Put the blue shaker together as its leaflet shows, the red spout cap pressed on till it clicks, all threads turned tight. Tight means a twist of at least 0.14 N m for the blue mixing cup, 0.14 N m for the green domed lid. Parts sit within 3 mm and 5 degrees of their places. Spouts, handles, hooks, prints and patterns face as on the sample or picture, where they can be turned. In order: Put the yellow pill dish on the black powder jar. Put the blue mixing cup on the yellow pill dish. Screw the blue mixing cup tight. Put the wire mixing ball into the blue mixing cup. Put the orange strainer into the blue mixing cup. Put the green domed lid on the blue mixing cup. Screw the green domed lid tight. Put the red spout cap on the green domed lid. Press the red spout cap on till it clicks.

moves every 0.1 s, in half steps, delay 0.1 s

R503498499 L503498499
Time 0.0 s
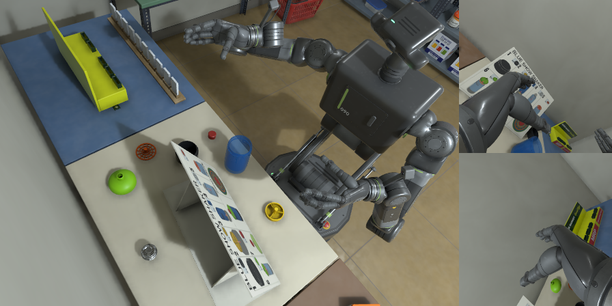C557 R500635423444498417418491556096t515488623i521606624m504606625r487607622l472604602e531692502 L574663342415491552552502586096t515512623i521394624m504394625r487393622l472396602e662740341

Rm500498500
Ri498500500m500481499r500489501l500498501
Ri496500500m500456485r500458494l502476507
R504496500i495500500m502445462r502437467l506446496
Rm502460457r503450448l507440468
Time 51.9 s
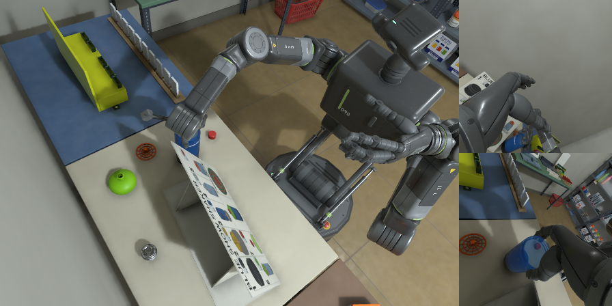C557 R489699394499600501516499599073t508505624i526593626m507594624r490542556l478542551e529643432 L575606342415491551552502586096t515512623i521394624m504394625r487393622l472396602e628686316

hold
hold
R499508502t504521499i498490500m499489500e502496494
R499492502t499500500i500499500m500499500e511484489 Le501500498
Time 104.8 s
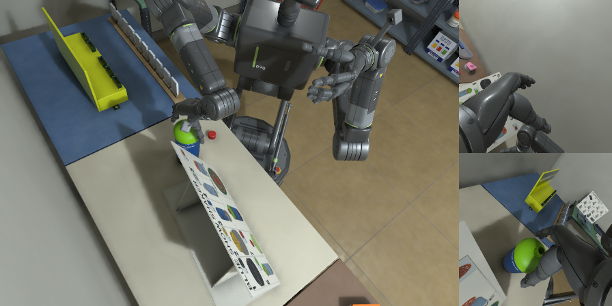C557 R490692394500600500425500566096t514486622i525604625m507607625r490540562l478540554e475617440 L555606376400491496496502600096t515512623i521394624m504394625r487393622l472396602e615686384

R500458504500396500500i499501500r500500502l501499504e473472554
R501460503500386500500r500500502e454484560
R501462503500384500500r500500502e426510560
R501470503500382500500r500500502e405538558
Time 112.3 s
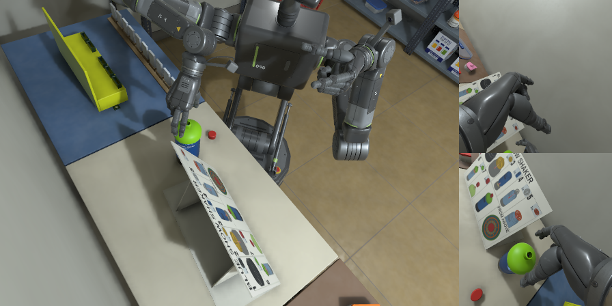C557 R490681395500600499463499407096t515487623i524606624m507607626r490540566l479539559e440631472 L555606376400491496496502600071t515512623i515395624m506457574r490460566l479461560e615686384

R469418527e484516530 L473578532500510483500t500488500i500513500
R459404536e482522532 L466594539500512478500t500490500i500511500
R452398542e485516535 L462604539499514474500t500489500i500511500
R450396543e488516527 L461604541500516472500t500494500i500506500
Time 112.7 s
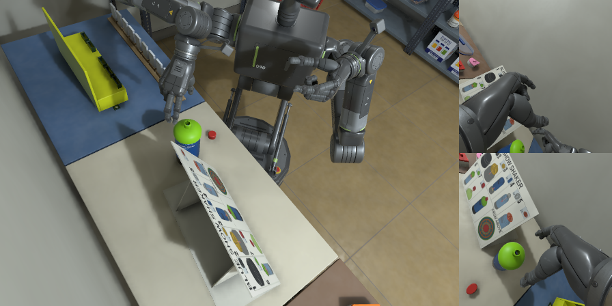C557 R484668399500600499463499407096t515487623i524606624m507607626r490540566l479539559e438633477 L550619381400500501501502600048t515497624i515411625m506457574r490460566l479461560e616694386

R450398543e493508525 L462606539499518470500t500496500i500505500
R453402540 L462606539497518469500t500497500
R459414534 L462606539496518466500t500501500i499500500
R471436525 L464602540496518466500t500491499i500510499m500500499r500500499l500500499
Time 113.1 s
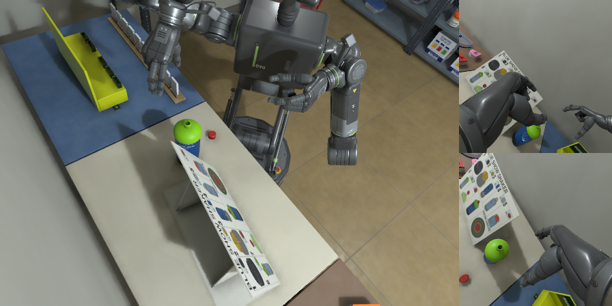C557 R474647407500600499463499407096t515487623i524606624m507607626r490540566l479539559e436635484 L542643389403521513513502599037t515490625i515419625m506457574r490460566l479461560e618706391

R485462516 L463604542494520466500t500499500i499500500m500499500r499500500l501500500
R495484507 L461604541494520466500t500493500i501505500r500500499
L459604540492520465500t500502500i500495500m500500501r500500501
L460602538491518467500
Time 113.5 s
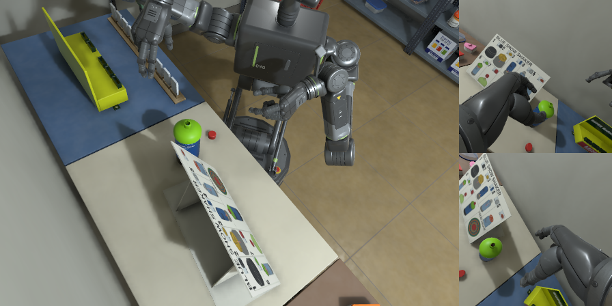C557 R470641410500600499463499407096t515487623i524606624m507607626r490540566l479539559e436634484 L534663397412543523526501597031t515485624i515423625m506456574r490460566l479461560e620712394

L461604541489518466500
L461604541489518468500
L460604543488520470500r500500499
L458604542487518472500
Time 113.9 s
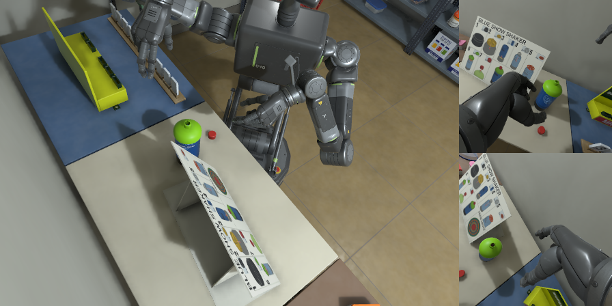C557 R470641410500600499463499407096t515487623i524606624m507607626r490540566l479539559e436634484 L527684405427562529537501593035t515488624i515419625m506456575r490460567l479461560e619717397

L458606542489516472500
L459606540488514474500
L462606539490514477500
L466602539488514481500
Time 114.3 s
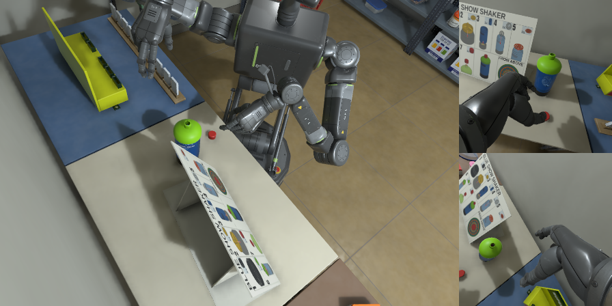C557 R470641410500600499463499407096t515487623i524606624m507607626r490540566l479539559e436634484 L521702412440574531546500589035t515488624i515419625m506456575r490460566l479461560e616720400

L473588531491510484500e495520519
L483570521493506489500e501516515
L492538510
hold
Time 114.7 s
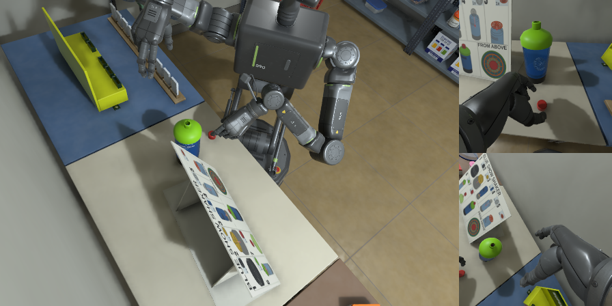C557 R470641410500600499463499407096t515487623i524606624m507607626r490540566l479539559e437634484 L515720417451582530552500585035t515488624i515419625m506456575r490460566l479461560e615724404

hold
hold
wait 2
L504498500
hold
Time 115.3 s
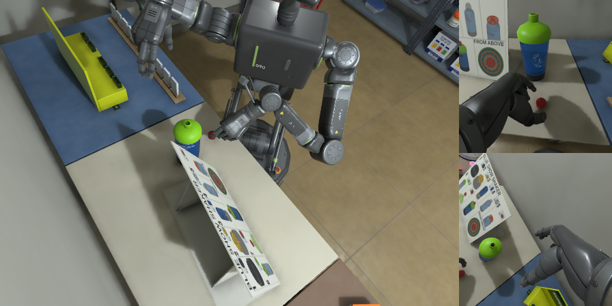C557 R470641410500600499463499407096t515487623i524606624m507607626r490540566l479539559e436634484 L515722418452582530552500585035t515488624i515419625m506456575r490460566l479461560e615725404

hold
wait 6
L492512503
L483528504500502500500t500497500i500503500
L481538504t500496500i500504500m500500499
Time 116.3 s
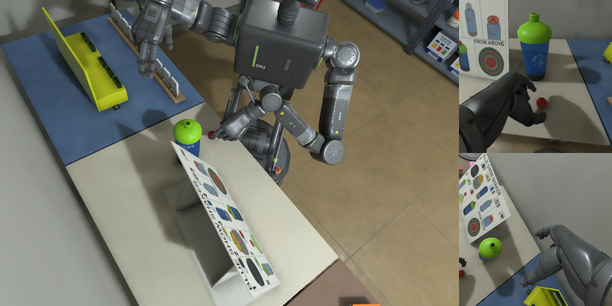C557 R470641410500600499463499407096t515487623i524606624m507607626r490540566l479539559e436634484 L514723418452582530552500585035t515488624i515419625m506456575r490460566l479461560e615726405

L487534501t500492500i500508500m500500497r500500498l500500498
L495526502t500496500i500504500m501500500r500500501l499500500
L499518502i500503500m500500501r500500501
Lt500493499i501507499m500500499r500500499l500500499
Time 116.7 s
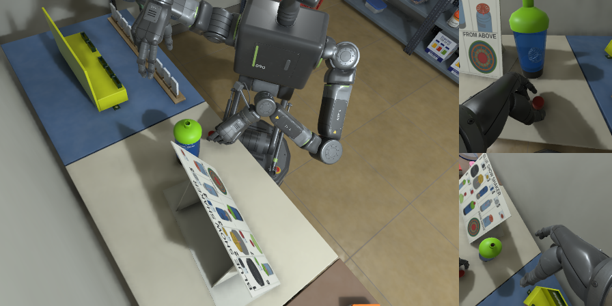C557 R470641410500600499463499407096t515487623i524606624m507607626r490540566l479539559e436634484 L512730418452582530553500585026t515481624i515425625m507457573r490460566l478461559e616729408

L502502501t499500500i500499500m500500501r500499500l501500500
Lm500500501r500500501
Lt500498501i500502501r500500501
Lt500496500i500504500
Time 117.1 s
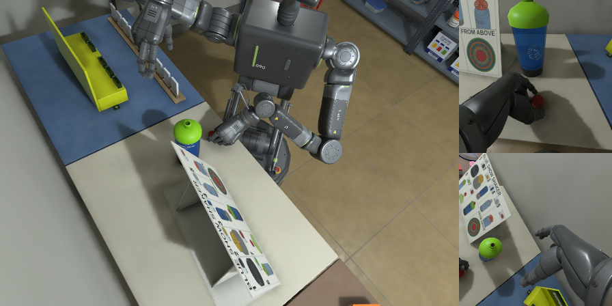C557 R470641410500600499463499407096t515487623i524606624m507607626r490540566l479539559e436634484 L512731418452582530553500585024t515480624i515425625m506457574r490460566l479461559e616729408

Lt500495500i500505500
Lt500495500i500505500
Lt500496500
Lt500496500i500505500
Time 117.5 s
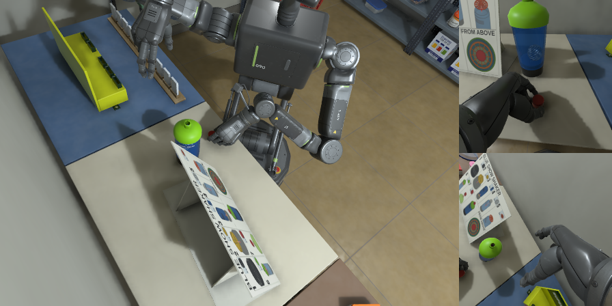C557 R470641410500600499463499407096t515487623i524606624m507607626r490540566l479539559e436634484 L512731418452582530553500585016t515475625i516431626m506457574r490460566l479461559e616729408

Lt500497499i500503499
Lt501493498i501508498m500500498r500500498l500500499
Lt501488497i501512497m500500497r500500497l500500497
Lt501487497i501512497m500500497r500500497
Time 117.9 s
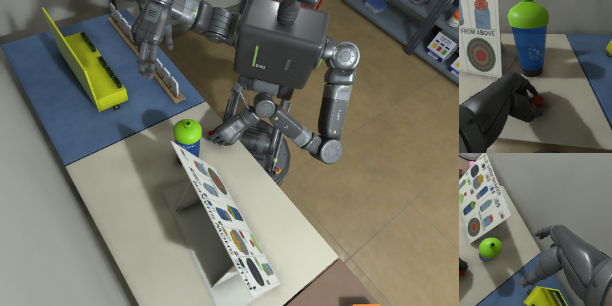C557 R470641410500600499463499407096t515487623i524606624m507607626r490540566l479539559e436634484 L512731418452582530553500585014t515474624i516433625m506456574r490460566l479461559e616729408

Lt501487497i502512497m500500497r500500497l501500497
Li502512497m500500497r500500497
Lm500500497r500500497l501499498
Lm500500497r500500497l500500498
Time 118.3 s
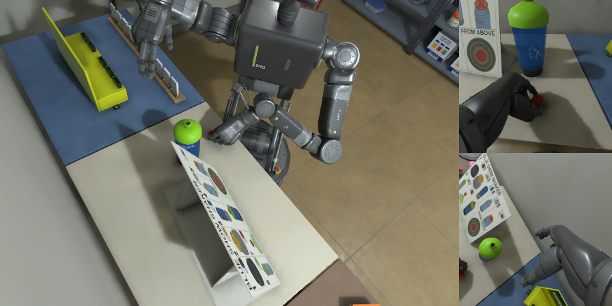C557 R470641410500600499463499407096t515487623i524606624m507607626r490540566l479539559e436634484 L512731418452582530553500585013t515473624i516434625m506456570r490460562l479461555e616729408

hold
Lm500500497r500499497l500500498
hold
Lm500500497
Lm500499498r499499499l500499499
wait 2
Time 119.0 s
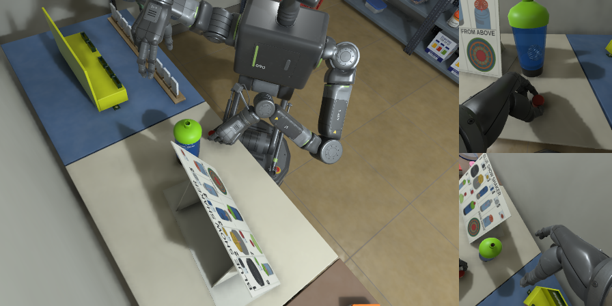C557 R470641410500600499463499407096t515487623i524606624m507607626r490540566l479539559e436634484 L512731418452582530553500585013t515473624i516434625m507455564r490459557l479459552e616729408

Lm500499499r500499499l500499499
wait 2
L502470501
L502438501
L502402501e454458463
L501388503e445440454
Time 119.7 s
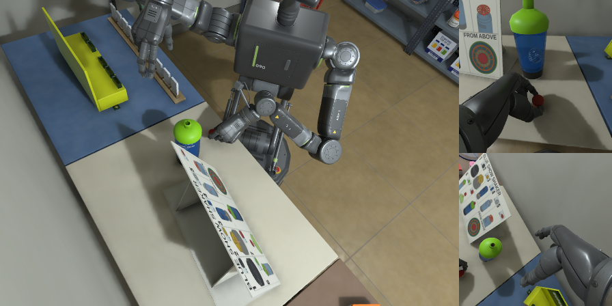C557 R470641410500600499463499407096t515487623i524606624m507607626r490540566l479539559e436634484 L512726418452582530553500585014t515473624i516434625m507455563r490458556l478458551e614727406

L501380503e452408435
L501376503e463376424
L502374501500496500500e474350422
L501376498500490500500e479336432
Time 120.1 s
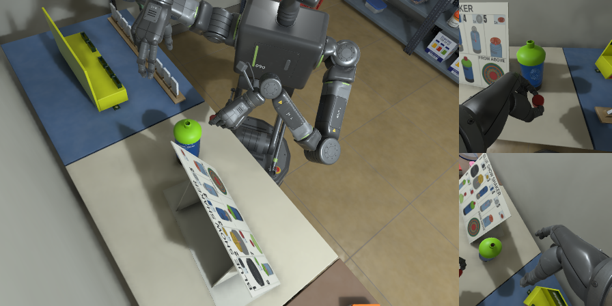C557 R470641410500600499463499407096t515487623i524606624m507607626r490540566l479539559e436634484 L511705418452582530553500585014t515473624i516434625m507455563r490458556l478458551e606712395

L494382493500480500500e477330448
L487390484500468500500e477326466
L474408473500460500500e473340486
L465428461500458500500e474358501
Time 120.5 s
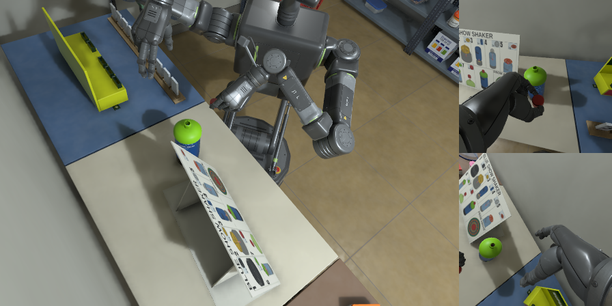C557 R470641410500600499463499407096t515487623i524606624m507607626r490540566l479539559e436634484 L510683416449582525543500590014t515473624i516434625m507455563r490458556l478458551e601681385

L455454449500458500500e474384512
L450474440499458502500e470406518
L444492434499458502500e459432523
L442506433499460502500e454446525
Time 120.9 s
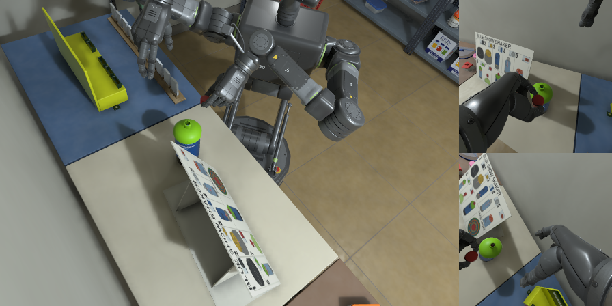C557 R470641410500600499463499407096t515487623i524606624m507607626r490540566l479539559e436634484 L502673407444582510517500599014t515473624i516434625m507455563r490458556l478458551e596657386

L450520445500468500500e461454524
L467530462498478499500e474466518
L486524482e488480510
hold
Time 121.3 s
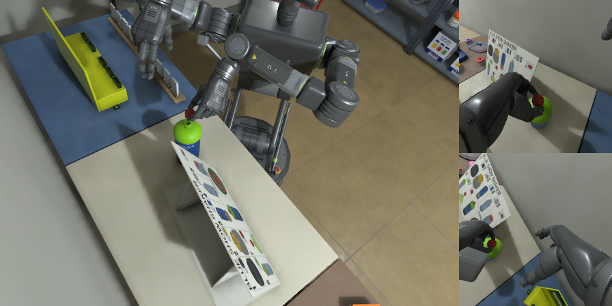C557 R470641410500600499463499407096t515487623i524606624m507607626r490540566l479539559e437634484 L492677396444583498495500600014t515473624i516434625m507455563r490458556l478458551e589648390

L502500501499500502500
hold
hold
hold
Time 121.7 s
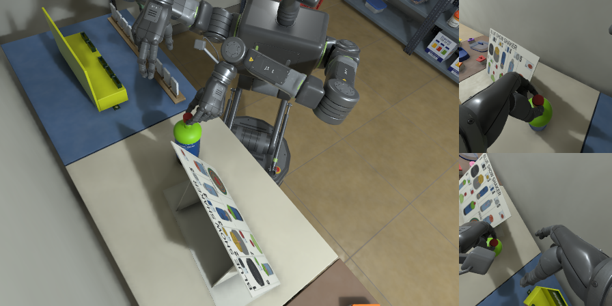C557 R470641410500600499463499407096t515487623i524606624m507607626r490540566l479539559e437634484 L491678395443582496494500600014t515473624i516434625m507455563r490458556l478458551e589647391

hold
hold
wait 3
L502506494515500501500e508502497
L504514491527500502500e515498495
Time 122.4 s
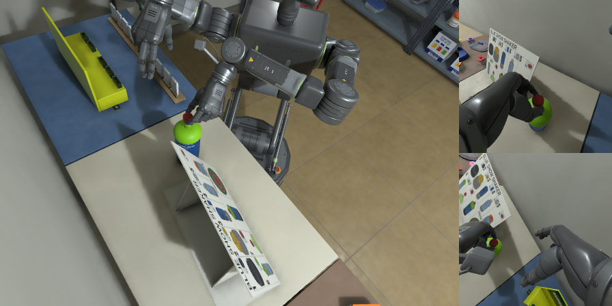C557 R470641410500600499463499407096t515487623i524606624m507607626r490540566l479539559e437634484 L491678395443582497494500600014t515473624i516434625m507455563r490458556l478458551e589647391

L503518486537500503500e519510490
L504514491535500503500
L502508494527500502500
L504504501515500501500
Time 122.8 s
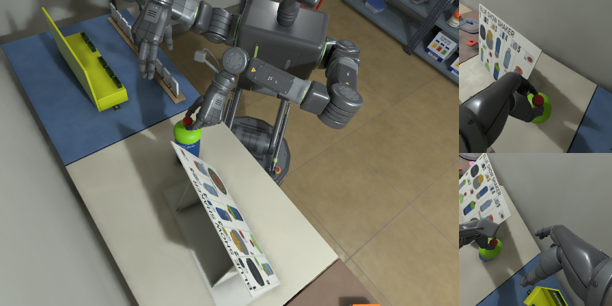C557 R470641410500600499463499407096t515487623i524606624m507607626r490540566l479539559e437634484 L491682393442580514494478597014t515473624i516434625m507455563r490458556l478458551e592649389

L502502507
L501502513496500500500
L501500513483500500500e492474510
L502502511471500498500e492454516
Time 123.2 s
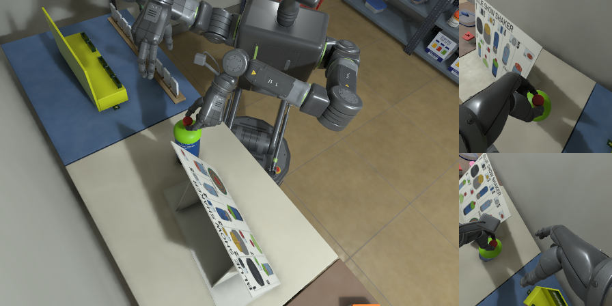C557 R470641410500600499463499407096t515487623i524606624m507607626r490540566l479539559e437634484 L491683394442580516494476597014t515473624i516434625m507455563r490458556l478458551e592651389

L503504508463500497500e483450521
L502508507465500497500
L502506505475500499500
hold
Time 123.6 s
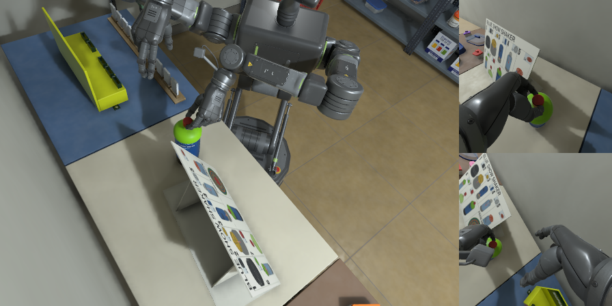C557 R470641410500600499463499407096t515487623i524606624m507607626r490540566l479539559e437634484 L491684395443582498494497600014t515473624i516434625m507455563r490458556l478458551e590643392

hold
hold
hold
Lt500492498i501508498r500499500
Lt500499500i500501500r500499500
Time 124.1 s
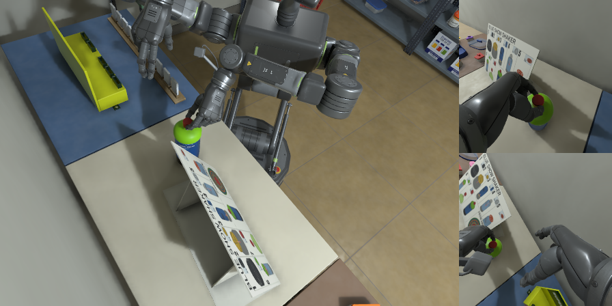C557 R470641410500600499463499407096t515487623i524606624m507607626r490540566l479539559e437634484 L491684395443582496494500600014t515473624i516434625m507455563r490458556l478458551e590643392

Lt500501500i500499500r500501500
Lt500502500i500499500r500501500
Lt500502500i500498500
Lt500502500i500498500
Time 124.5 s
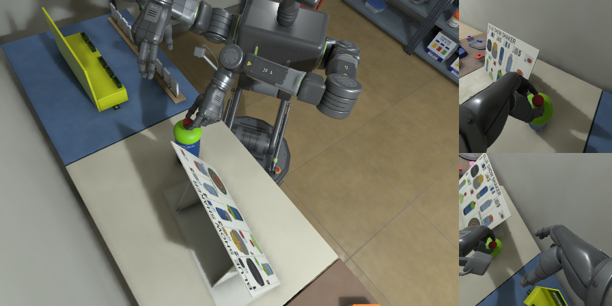C557 R470641410500600499463499407096t515487623i524606624m507607626r490540566l479539559e437634484 L491684395443582496494500600017t515475624i516431626m507455563r490458556l478458551e590643392

Lt500503500i500497500
Lm500501505r500502502l500501501
Lm500501506r500501506l500502505
Lt500501500m500500506r500501506l500501504
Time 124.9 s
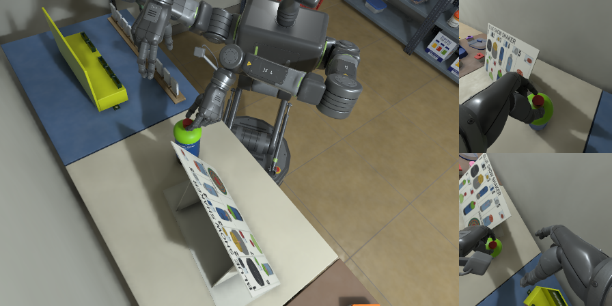C557 R470641410500600499463499407096t515487623i524606624m507607626r490540566l479539559e437634484 L491684395443582496494500600021t515478624i515428626m507456567r490460559l478460553e590643392

L502494501m500500506l500500504
L502488501m500501505r500500502l501501504
L502480501t500497500i500503500m500501504r500500504l501501504
L504476501t500493499i500507499m500501501r500500502l501500502
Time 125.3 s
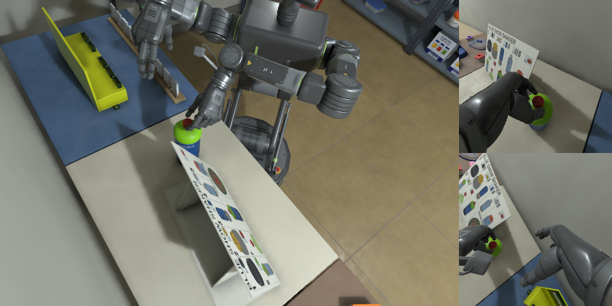C557 R470641410500600499463499407096t515487623i524606624m507607626r490540566l479539559e437634484 L491683395443582496494500600021t515478624i516428626m507456573r490460563l478461558e590643392

L504478501t500499500i499501500m500500501r500500502l500500501
Ll500500501
L502494501
Li500499500
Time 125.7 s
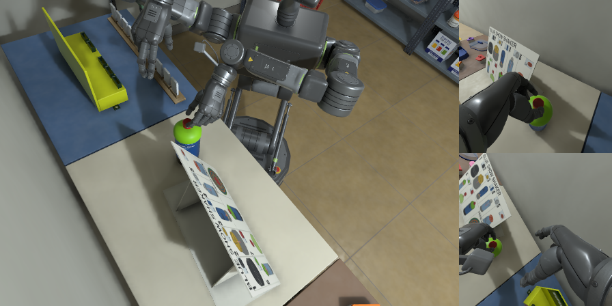C557 R470641410500600499463499407096t515487623i524606624m507607626r490540566l479539559e437634484 L491680395443582496494500600018t515476624i515430626m507456574r490460566l479461560e590641393

Lt500496500i500506500
Lt500495500
Lt500495500i500506500
Lt500496500i501506500
Lt500496500i501506500
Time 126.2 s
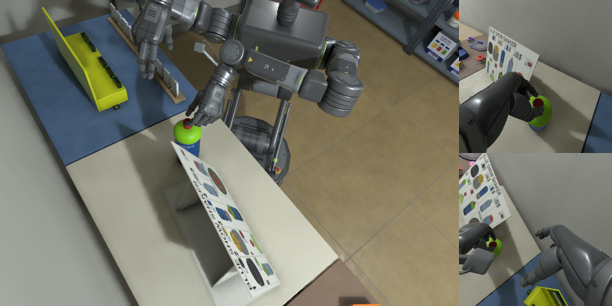C557 R470641410500600499463499407096t515487623i524606624m507607626r490540566l479539559e437634484 L491680395443582496494500600011t515472624i515436626m507456574r490460566l479461560e590641393

Lt500496500i501506500
Lt500496500i501506500
Lt500496500i501506500
Lt500496500i501506499
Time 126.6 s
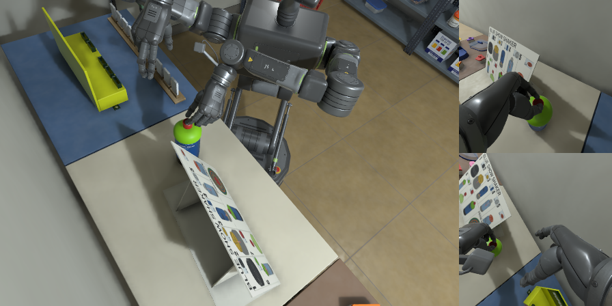C557 R470641410500600499463499407096t515487623i524606624m507607626r490540566l479539559e437634484 L491680395443582496494500600003t515467624i516443626m507456574r490460566l479461560e590641393

Lt500495500i500505499
Lt500495500
Lt500495500
Lt500495500
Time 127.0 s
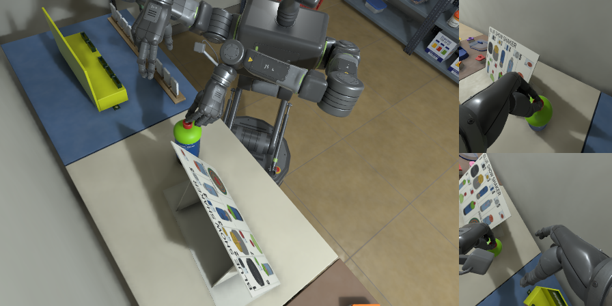C557 R470641410500600499463499407096t515487623i524606624m507607626r490540566l479539559e437634484 L491680395443582496494500600000t515462625i517449625m507456574r490460566l479461560e590641393

L504504501t500496499i500504499
L504508501t500494498i501506498m500500498r500500498l500500498
L504512501t500495498m500500497r500500497
L502514501t500492497i501509497m500500497l501500497
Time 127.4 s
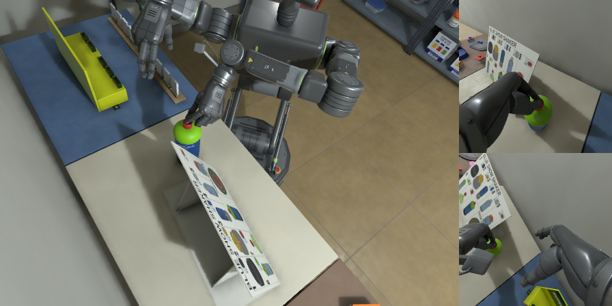C557 R470641410500600499463499407096t515487623i524606624m507607626r490540566l479539559e437634484 L491681395443582496494500600000t516460625i517448626m507456574r490460565l479461559e590642392

L502518501t500487495i502513495m500500497r500500497
L502522501i503514494m500500497r500500497l501499498
L503526499m500500497r500500497l500500498
L503528499m500500497r500500497l500500498e496508499
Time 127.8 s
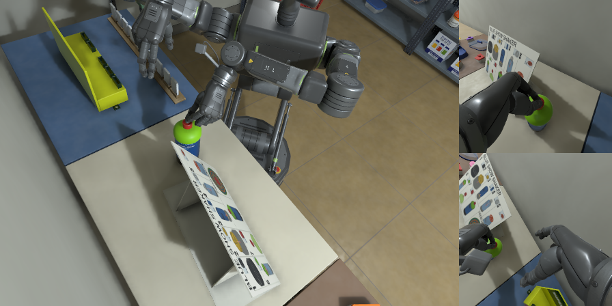C557 R471641410500600499463499407096t515487623i524606624m507607626r490540566l479539559e437634484 L491682395442581496494500600000t518459624i517450625m507456569r490460561l479461556e590642392

Lm500500497l500500498e496504500
Lm500500497r500499497l500499498
Lm500500497l500499498
Ll500499498
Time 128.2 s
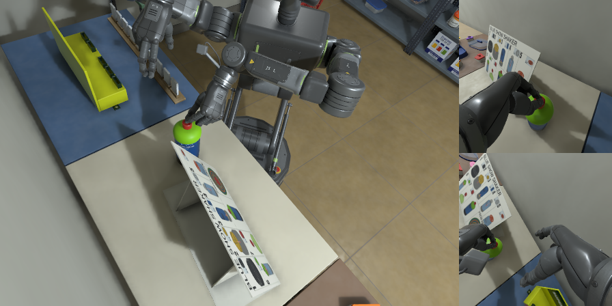C557 R471640410500600499463499407096t515487623i524606624m507607626r490540566l479539559e436634484 L492682395442581496494501600000t521458624i521449626m507456566r491460558l479460553e591642392

Lm500499498r499499499
L498520499l500499499
L498512499r499499499
L496500499r500498499
L496490499
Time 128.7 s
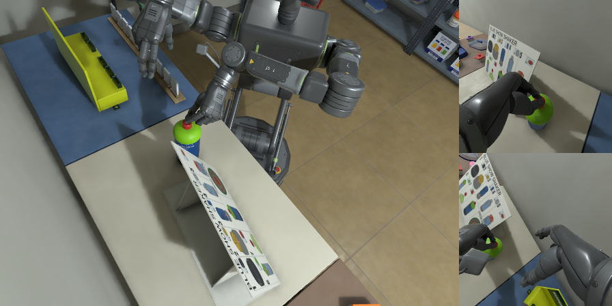C557 R471641410500600499463499407096t515487623i524606624m507607626r490540566l479539559e436634484 L492682395442581496494500600000t520458624i521449626m507455563r490458556l478458551e591642392

L498480499t497490496i498513495r500499500
L502464501t498504500i497500500m500501504r500501503l501501502
L504448501t498523501i498479501m500501509r500503505l500501503e504468512
L506436502t499528501i498470501m500499508r500502508l500501505e504446523
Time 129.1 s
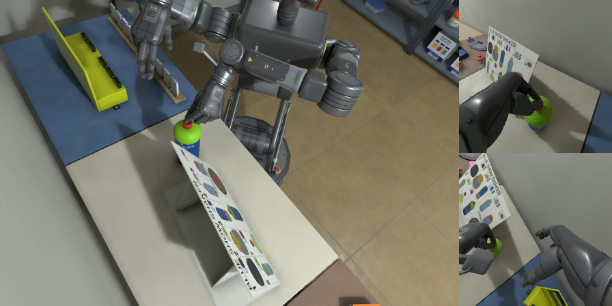C557 R470641409500600499463499407096t515487623i524606624m507607626r490540566l479539559e436634484 L491679394443582496494500600000t516460624i517449625m507456564r490457557l478459552e590641393

L504434501t500525500i498473499m500500506l500501504e508444524
L502440501t500514499i498484498m500500504r500500504e506450524
L501458503r500500502l500500502e504468517
L502476501r500500502e503482510
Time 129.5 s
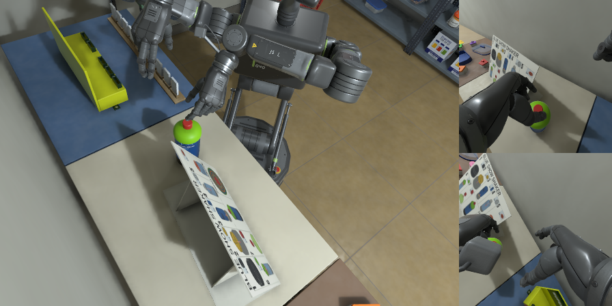C557 R470641410500600499463499407096t515487623i524606624m507607626r490540566l479539559e437634484 L491668395443582496494500600036t515488625i515419626m507456573r490460564l478460557e592631397

Li500499500r500500501l500500502e500492504
hold
hold
Ll501501501
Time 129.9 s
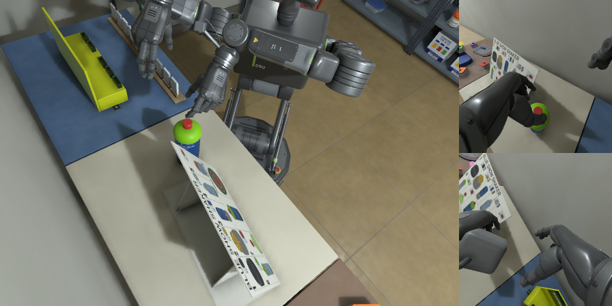C557 R470641410500600499463499407096t515487623i524606624m507607626r490540566l479539559e437633484 L491665394443582496494500600040t515491624i515416625m507456574r490460566l478460559e592629398

hold
hold
L504500501
hold
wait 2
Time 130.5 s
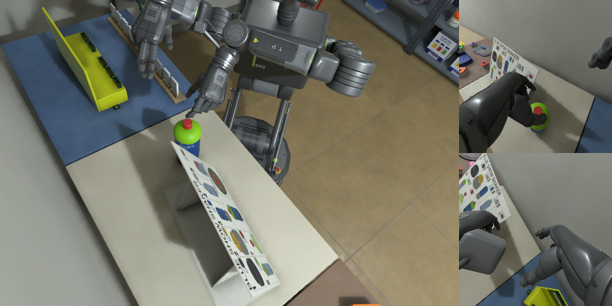C557 R470641410500600499463499407096t515487623i524606624m507607626r490540566l479539559e437634484 L491665395443582496494500600040t515491624i515416625m507456574r490460566l479461560e592629398

hold
hold
hold
hold
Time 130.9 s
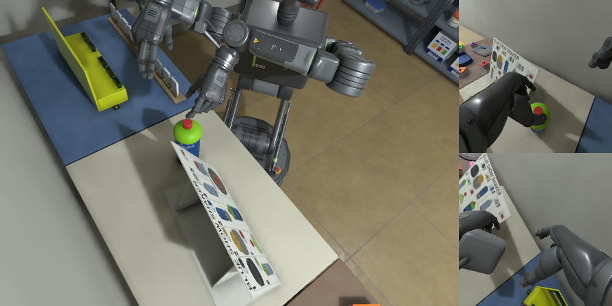C557 R470641410500600499463499407096t515487623i524606624m507607626r490540566l479539559e437634484 L491665395443582496494500600040t515491624i515416625m507456574r490460566l479461560e592629398

hold
hold
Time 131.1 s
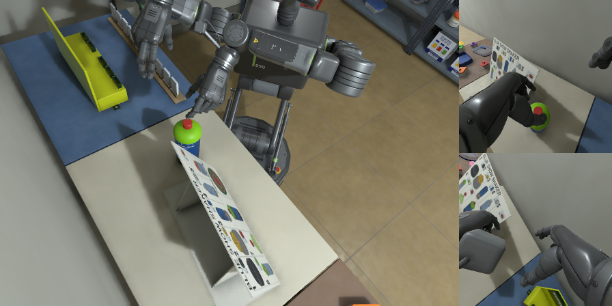C557 R470641410500600499463499407096t515487623i524606624m507607626r490540566l479539559e437634484 L491665395443582496494500600040t515491624i515416625m507456574r490460566l479461560e592629398

hold
hold
hold
hold
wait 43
done
